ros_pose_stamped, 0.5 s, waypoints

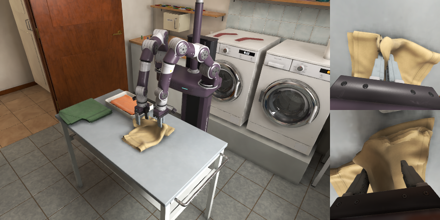R 404 -87 857, -1 0 -100, -100 2 1, 72. L 403 72 897, 0 0 -100, 100 -2 0, 10. Base. Camera 1287 791 1727, -67 -52 -54, -62 78 2
right_pose: {position: {x: 0.4038, y: -0.0874, z: 0.8574}, orientation: {x: 0.702, y: -0.712, z: 0.000, w: 0.003}}
right_gripper: {position: 0.0723}
left_pose: {position: {x: 0.4033, y: 0.0724, z: 0.8967}, orientation: {x: -0.713, y: -0.701, z: 0.002, w: 0.000}}
left_gripper: {position: 0.0105}
base: {forward: 0.0000, left: 0.0000, turn_left: 0.000}

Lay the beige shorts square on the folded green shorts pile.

right_pose: {position: {x: 0.4029, y: -0.0871, z: 0.8574}, orientation: {x: 0.701, y: -0.713, z: 0.000, w: 0.002}}
right_gripper: {position: 0.0633}
left_pose: {position: {x: 0.4032, y: 0.0724, z: 0.8970}, orientation: {x: -0.713, y: -0.701, z: 0.002, w: 0.000}}
left_gripper: {position: 0.0055}
base: {forward: 0.0001, left: 0.0001, turn_left: 0.000}
